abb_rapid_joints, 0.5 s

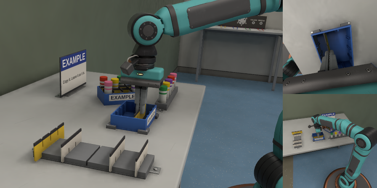R joints -15 -8 115 0 73 116, 545 134 43, 0 0 -100, 98 -19 0, 1. Camera 492 958 342, 6 -95 -29, -100 -8 6
MoveAbsJ [-15.4,-7.9,114.9,0.1,73.1,116.1], vmax, fine, tool0;
g_MoveTo 1.3;

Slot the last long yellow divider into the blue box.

MoveAbsJ [-15.4,-7.9,114.9,0.0,73.0,116.1], vmax, fine, tool0;
g_MoveTo 24.3;
